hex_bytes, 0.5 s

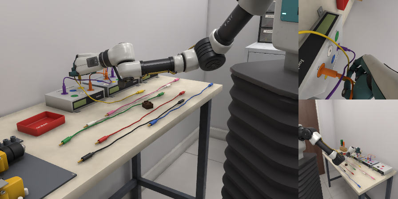R -284 289 1128, -57 43 70, -79 -8 -60, 0, tips 18 34 107, 20 54 108, 7 45 62, -10 43 56, -22 42 51. Base. Camera 390, 0 33 94, 100 1 0

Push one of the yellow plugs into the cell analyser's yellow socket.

7F1800807800800800FFF800800800800800800800800800800800800800800800800800800
